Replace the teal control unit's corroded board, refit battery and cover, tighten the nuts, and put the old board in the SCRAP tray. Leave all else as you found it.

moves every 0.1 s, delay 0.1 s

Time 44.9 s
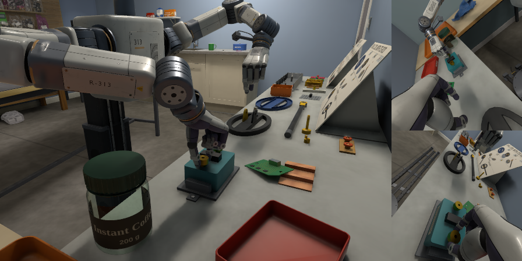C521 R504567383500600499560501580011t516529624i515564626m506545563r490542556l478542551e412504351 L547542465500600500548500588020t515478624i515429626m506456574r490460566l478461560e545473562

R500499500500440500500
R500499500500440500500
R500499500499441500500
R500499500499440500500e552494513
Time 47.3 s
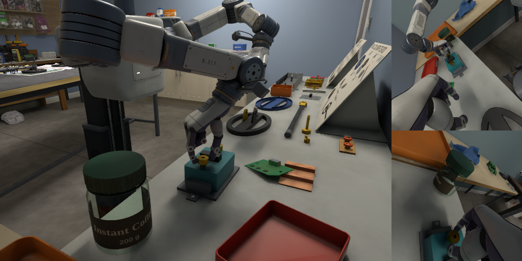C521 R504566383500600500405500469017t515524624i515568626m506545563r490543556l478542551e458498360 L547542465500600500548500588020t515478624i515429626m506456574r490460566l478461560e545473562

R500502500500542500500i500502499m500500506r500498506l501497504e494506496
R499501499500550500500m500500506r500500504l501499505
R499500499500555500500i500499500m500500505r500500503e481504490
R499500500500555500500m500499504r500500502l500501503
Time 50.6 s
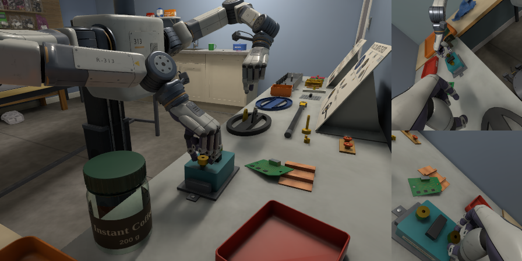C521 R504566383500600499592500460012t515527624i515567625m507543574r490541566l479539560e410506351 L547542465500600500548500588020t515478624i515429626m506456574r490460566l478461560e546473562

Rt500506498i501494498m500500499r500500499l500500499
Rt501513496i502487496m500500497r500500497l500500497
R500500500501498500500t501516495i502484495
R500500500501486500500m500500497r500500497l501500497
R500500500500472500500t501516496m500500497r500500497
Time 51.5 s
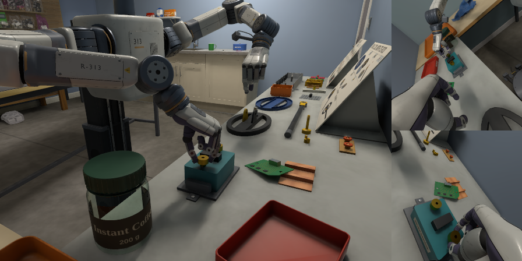C521 R504567383499600500600501509010t515529624i515565625m507544568r490540560l479540554e404506351 L547542465500600500548500588020t515478624i515429626m506456574r490460566l478461560e546473562

R500500499500458500500
R500500500501457500500t502516495m500500497r500501498l500501498
R500501500501454500500
R500500500500450500500
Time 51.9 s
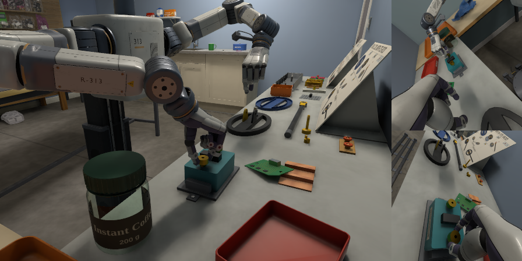C521 R504566383499600500579501561010t515529624i515565625m507544564r490541557l479540552e407506351 L547542465500600500548500588020t515478624i515429626m506456574r490460566l478461560e546473562

R500500500500445500500m500501499r499501499l500501499
R500500501500443500500
R501500501501442500500
R500500501500442500500
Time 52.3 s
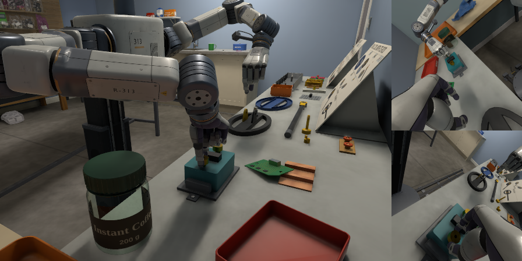C521 R504566383500600500519500598010t515529624i515565625m507544563r490542556l478541551e421508350 L547542465500600500548500588020t515478624i515429626m506456574r490460566l478461560e546473562

R500500500500441500500e552497510
R500500500499442500500
R500500500499441501500e546492514
R500500501499442501500e540491514
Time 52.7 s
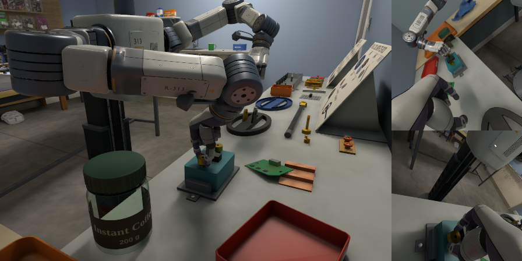C521 R504566383501600501444500583010t515529624i515565625m507545563r490542556l478541551e440509353 L547542465500600500548500588020t515478624i515429626m506456574r490460566l478461560e546473562

R500499500499442500500e535477515
R500498500499442500500e529467515
R500498500499441500500e524464515
R499497500499445500500e518471513
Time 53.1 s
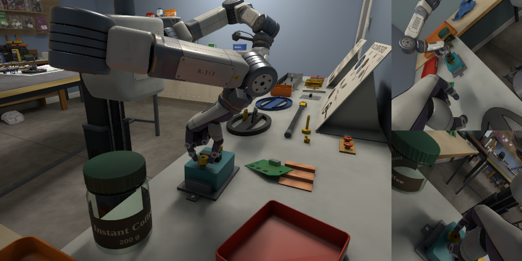C521 R504566383500600501402500520010t515529624i515565625m507545563r490542556l478541551e454501358 L547542465500600500548500588020t515478624i515429626m506456574r490460566l478461560e546474562

R499498500499456500500
R500498500500468500500
R500499501500476500500e498521496
R500499500499485500500e496526494
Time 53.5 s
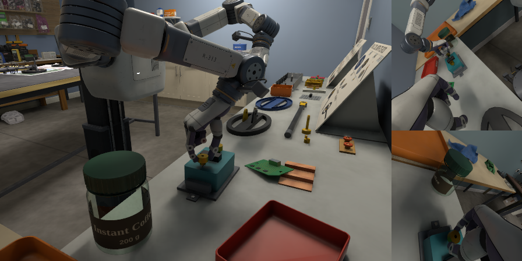C521 R504565383500600500407500464010t515529624i515565625m507545563r490542556l478541551e459494361 L547542465500600500548500588020t515478624i515429626m506456574r490460566l478461560e546474562

hold
hold
hold
hold
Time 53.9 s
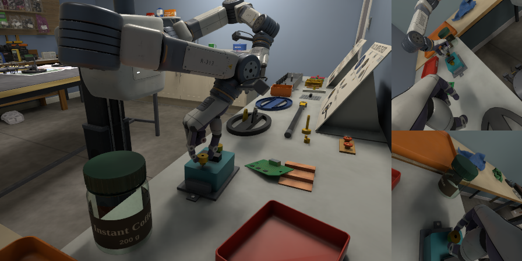C521 R504565383500600499410500456010t515529624i515565625m507545563r490542556l478541551e457500360 L547542465500600500548500588020t515478624i515429626m506456574r490460566l478461560e546473562

R500497500501504500500e499495500
R500495499501510500500e501488502
R500491499500520500500e500484502
R501488500500530500500e499489501
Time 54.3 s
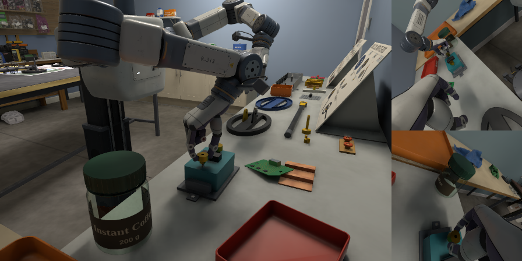C521 R504564383500600500407500464010t515529624i515565625m507545563r490542556l478541551e457498360 L547542465500600500548500588020t515478624i515429626m506456574r490460566l478461560e546473562

R500487500500540500500e496497498
R500489500500547500500e489502494
R500493499500551500500e486504492
R500497499500554500500e481504490
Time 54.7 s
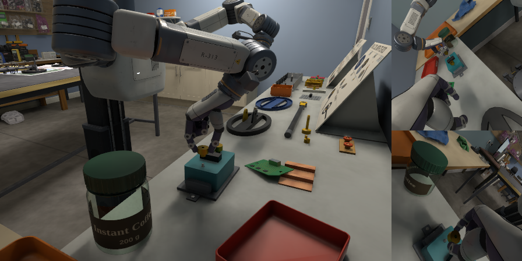C521 R504560383500600500402500518010t515529624i515565625m507545563r490542556l478541551e456496360 L547542465500600500548500588020t515478624i515429626m506456574r490460566l478461560e546473562

R500499499500555500500
R499500500500556500500e467504486
R499500500500556500500t500515495r500501499
R499500500500556500500e455503486
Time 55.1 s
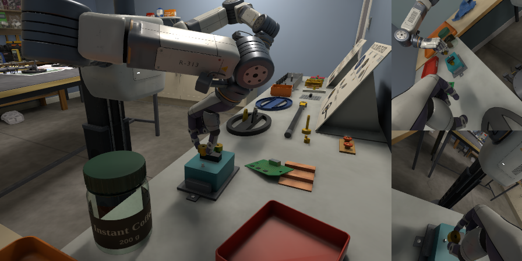C521 R504559383500600499440500580010t515529624i515565625m507545563r490542556l478541551e446498355 L547542465500600500548500588020t515478624i515429626m506456574r490460566l478461560e546473562

R499500500500556500500
R499499500500556499500e448501490
R499500500500556499500
R500500500500556499500e450497497
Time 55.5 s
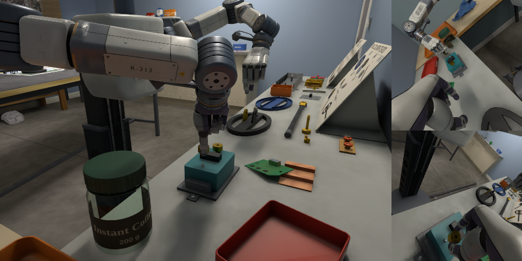C521 R504559383499600500511500599010t514529624i515565625m507545563r490543556l478541551e429499351 L547542465500600500548500588020t515478624i515429626m506456574r490460566l478461560e546473562

R500500500500555499500
R500499501500553499500
R499499501500549500500
R499500501500545500500t503515496
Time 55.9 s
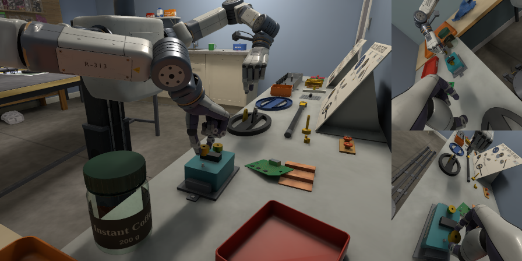C521 R504559383499600500575500566010t514529624i515565625m507545563r490543556l478541551e411498351 L547542465500600500548500588020t515478624i515429626m506456574r490460566l478461560e546474562

R500499501500542500500
R501499501500541500500
R500500501500541500500
R500500500500542500500
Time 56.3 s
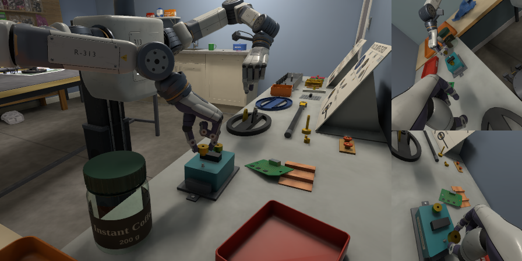C521 R504559383499600500599501516010t515529624i515565625m507545563r490543556l478541551e404498352 L547542465500600500548500588020t515478624i515429626m506456574r490460566l478461560e546474562

R500500500500544500500
R501499500500546500500e528490498
R501500500500550500500
R501499501499553500500
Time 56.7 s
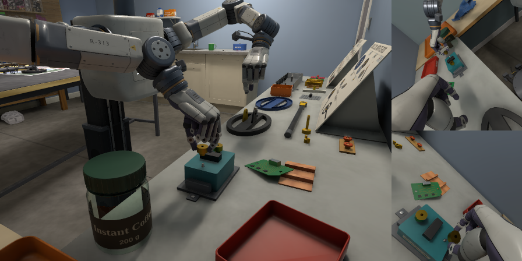C521 R504559383500600501591501458010t515529624i515565625m507545563r490543556l478541551e409497351 L547542465500600500548500588020t515478624i515429626m506456574r490460566l478461560e546474562

R497499506499550501500e558485505
R492497514499543501500
R484496526500531501500
R477497536500521501500
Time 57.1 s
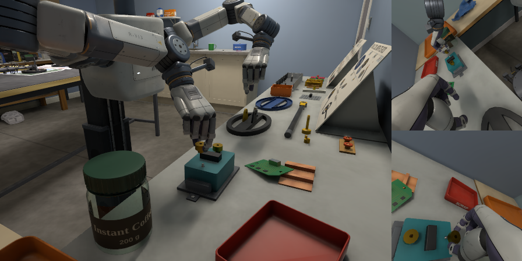C521 R502558387501600500549500413010t515529624i515565625m507545563r490543556l478541551e428492352 L547543465500600500548500588020t515478624i515429626m506456574r490460566l478461560e546473562

R473504541
R474513540500504501500e536502510
R479527532e534511510
R486538521e530520509
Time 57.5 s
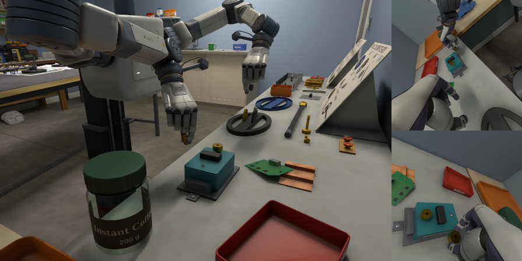C521 R493561402501600500537500407010t515529624i515565625m507545563r490543556l478541551e443491355 L547542465500600500548500588020t515478624i515429626m506456574r490460566l478461560e546473562

R493543511e522526506
R497541504e514525503
R499532500e508521503
R499522500e505513502
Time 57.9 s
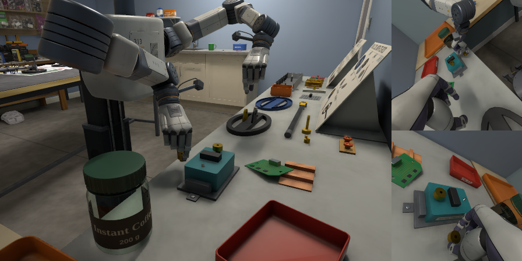C521 R491577406500600500537500407010t515529624i515565625m507545563r490543556l478541551e452500358 L547542465500600500548500588020t515478624i515429626m506456574r490460566l478461560e546474562

R500513500
R500507500
hold
hold
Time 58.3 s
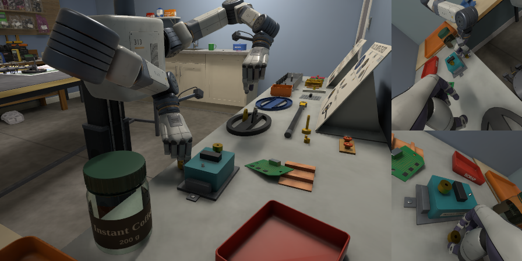C521 R491582406500600500537500407010t515529624i515565625m507545563r490543556l478541551e454504358 L547542465500600500548500588020t515478624i515429626m506456574r490460566l478461560e546474562

hold
Rt501508498i501492498
Rt499500500i500499500
Rt500498500i500502500
Rt500496500i500504500
hold
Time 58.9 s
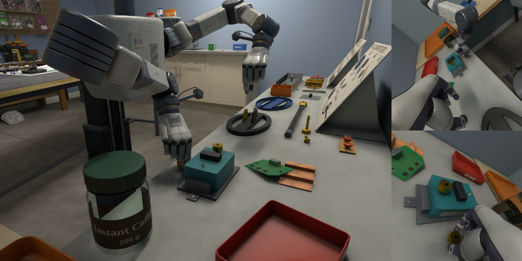C521 R491582406500600501537500407013t514527624i515567625m507545563r490543556l478541551e454504358 L547542465500600500548500588020t515478624i515429626m506456574r490460566l478461560e546474562

Rt500497500m500500501r500500501
Rm500499505r500499502l501498503
Ri500501500m500498507r500498506l501498505
R500499500t501499500m499499507r500499504l500499504
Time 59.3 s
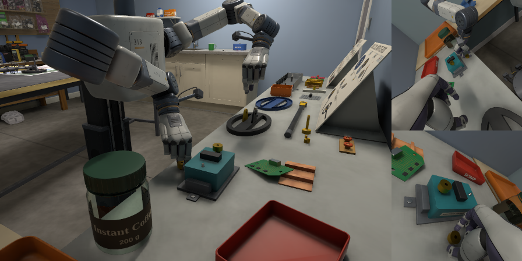C521 R491582406500600501537500407018t514524624i515570625m507544565r490542557l478541552e454504358 L547542465500600500548500588020t515478624i515429626m506456574r490460566l478461560e546474562

R500496500m499500506r500499506
R501490500500502500500m500500502r500499505l500500502
R502483500500505500500m500501502
R506475499500513500500r500500502l501500502
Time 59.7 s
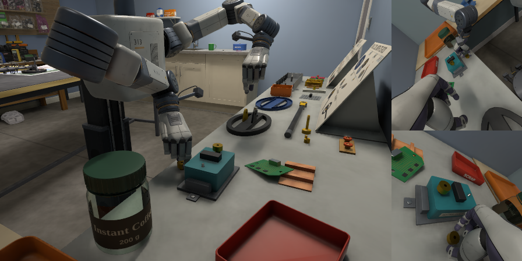C521 R491580406500600501536501407019t515523624i515571625m506543573r490540564l478540556e453503358 L547542465500600500548500588020t515478624i515429626m506456574r490460566l478461560e546474562

R510467499500523501500e513477508
R517462498500534501500m500500501l500500502e523456519
R524463498499544501500e529439529
R528470497499545501500l500500501e526447531
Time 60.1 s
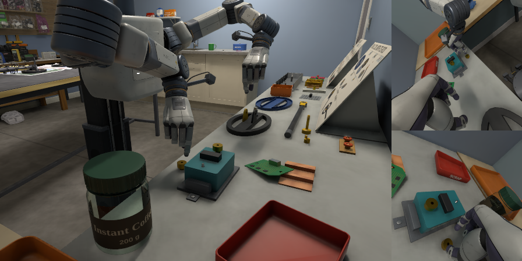C521 R494568405500600501509501400019t515523624i515571625m506543574r490540566l479539558e458494361 L547542465500600500548500588020t515478624i515429626m506456574r490460566l478461560e546473562

R526481498499537501500e521464527
R521491498500528501500e516470525
R519496497500525501500e517452541
R521498496500525500500e518447551
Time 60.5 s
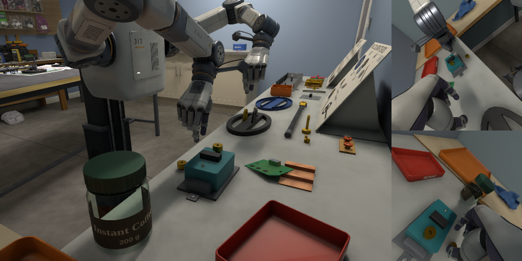C521 R504560404499600500459500409019t515523624i515571625m506543574r490540566l478539559e467477372 L547542466500600500548500588020t515478624i515429626m506456574r490460566l478461560e546473562

R525501497499526499500e520461552
R523507498500523500500e520483540
R516513498500515500500e518497527
R508516497500507500500e513502515
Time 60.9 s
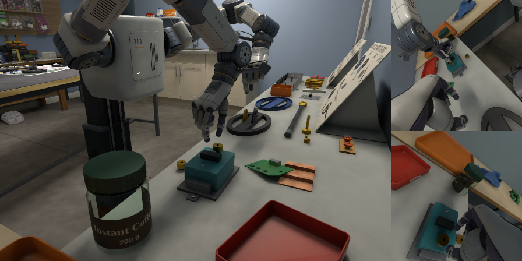C521 R513560403500600500430499428019t515523624i515571625m506543574r490540566l478539559e475462390 L547542466500600500548500588020t515478624i515429626m506456574r490460566l478461560e546474562

R501516498500503500500e509504509
R499513500e506504505
R499509501e504503503
R500505501e502501502
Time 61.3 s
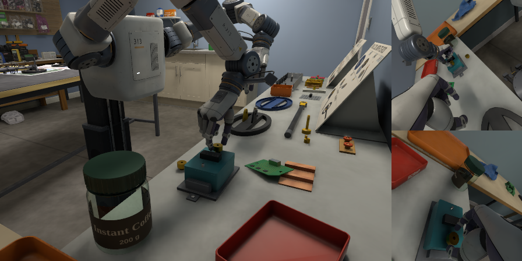C521 R514566402499600500425500433019t515523624i515571625m506543574r490540566l478539559e480463395 L547542465500600500548500588020t515478624i515429626m506456574r490460566l478461560e546473562

hold
hold
hold
Rt500504500i500496500
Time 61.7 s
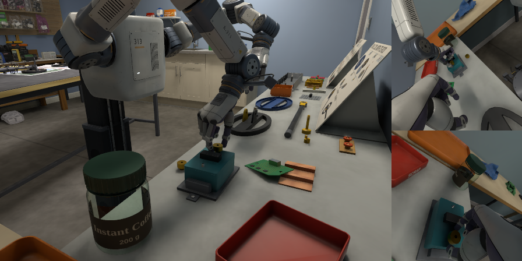C521 R515567402499600500425500433019t515523624i515571625m506543574r490540566l478539559e481464396 L547542465500600500548500588020t515478624i515429626m506456574r490460566l478461560e546473562

hold
Rt500504500i500496500
Rt500503500i500496500
Rt500501500i500496500
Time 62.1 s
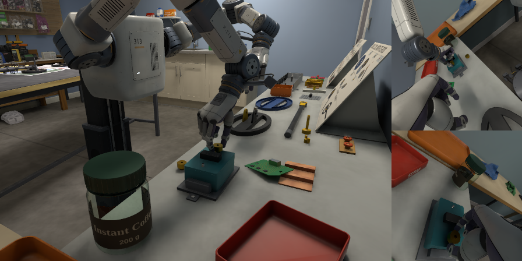C521 R515567402499600500426500433014t515526624i515567625m506543574r490540566l478539559e480464396 L547542465500600500548500588020t515478624i515429626m506456574r490460566l478461560e546473562

Rt500498500i500498500
Rt500505499i500495499
Rt501512497i502489497m500500497r500500497l501500498
Rt501518495i502484495
Rt501516496m500500497r500500497l501501497
R500500500500493500500t501516496i502484495m500500497r500500497e498501495
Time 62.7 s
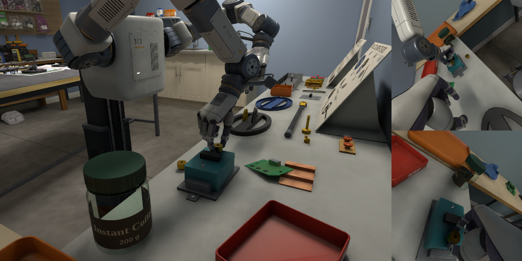C521 R515567402499600500426500433010t515528624i515564625m506543572r490540564l479539558e480464396 L547542465500600500548500588020t515478624i515429626m506456574r490460566l478461560e546473562

R500500500501479500500m500500497r500500497l500500498e494506484
R499500500501464500500m500500497r500500497l500500498e488513470
R499500500501452500500m500500497r500500497l500500498e482521459
R500500500500444499500e476530451
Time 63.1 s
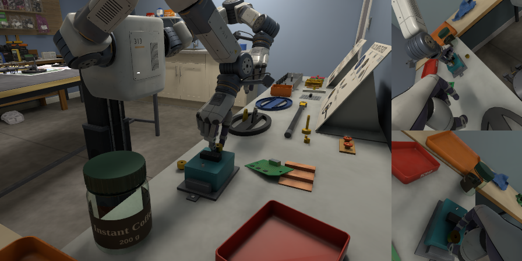C521 R514567402499600501444500417010t516529624i515564625m507543568r490540560l479540555e478466390 L547542465500600500548500588020t515478624i515429626m506456574r490460566l478461560e546473562

R500500500500441499500m500500497r500501497l500501498e470533449
R500500500500440499500e465525455
R500500500500440499500e458518459
R500500501501440499500i503484495m500501498r500501499l500501499e449518459
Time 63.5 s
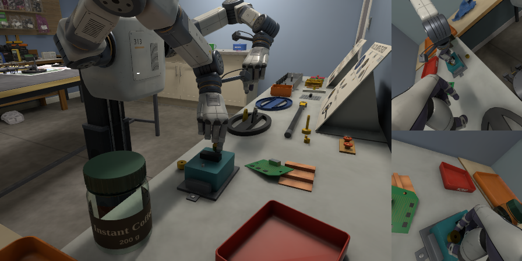C521 R515567402499600500517500402010t516529624i515564625m507543565r490541557l478541552e467477372 L547542465500600500548500588020t515478624i515429626m506456574r490460566l478461560e546474562

R500500501501440499500e441523460
R500500500501440499500e436525464
R499500500500440499500m500501500r499502499
R499500500500443499500
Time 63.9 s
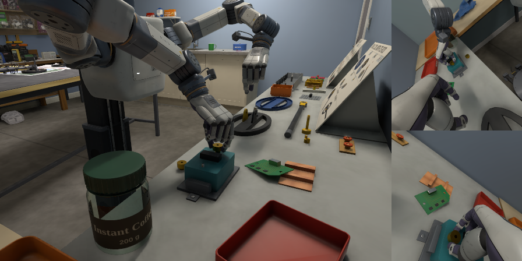C521 R515567402499600500583501444010t515529624i516565625m507544563r490542556l478542551e445484358 L547542465500600500548500588020t515478624i515429626m506456574r490460566l478461560e546474562

R499500501500451500500
R499500501501458500500e481487500
R499500501501463500500
R499500500501468500500
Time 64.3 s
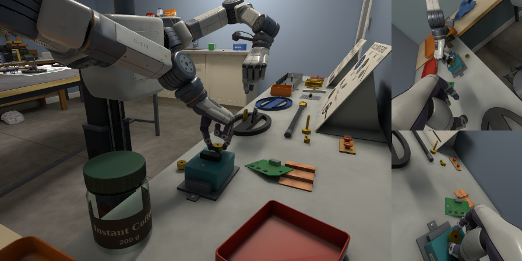C521 R515567402499600499600501510011t514529624i516565625m507545563r490543556l478542551e430485354 L547542465500600500548500588020t515478624i515429626m506456574r490460566l478461560e546473562

R500500500501472500500e501494502
R500500500501474501500e498513496
R500500500501474501500e495529491
R500500500500469500500e497540490
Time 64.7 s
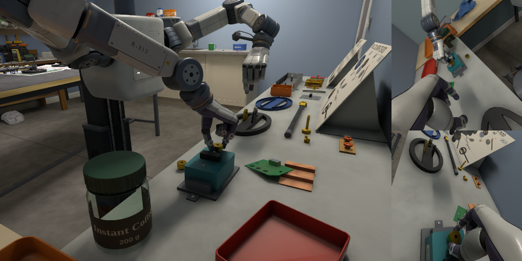C521 R515567402500600500588500548011t514529624i516565625m507545563r490543556l478542551e430482355 L547542465500600500548500588020t515478624i515429626m506456574r490460566l478461560e546473562

R500500500500463500500t503515496e503544492
R500500500500458500500e512543496
R500500500500451500500
R499500500500445500500
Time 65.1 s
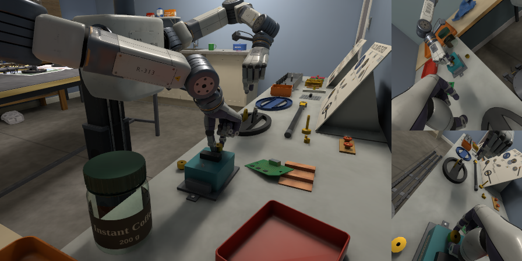C521 R515567402499600500557501582011t515529624i516565625m507545563r490543556l478542551e431498352 L547542465500600500548500588020t515478624i515429626m506456574r490460566l478461560e546473562

R499500500501441500500
R499500500501440500500e548507516
R499500500500440500500
R499500500500439500500e548498523
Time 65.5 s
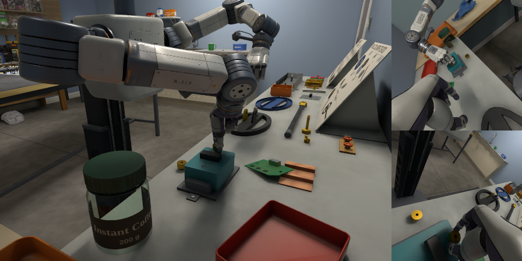C521 R515567402500600501485499599011t515529624i516565625m507545563r490543556l478542551e446505355 L547542465500600500548500588020t515478624i515429626m506456574r490460566l478461560e546473562

R499500500500439500500e545493525
R499500499500440500500
R499500499499440500500e533493523
R499500499499441500500e527490521
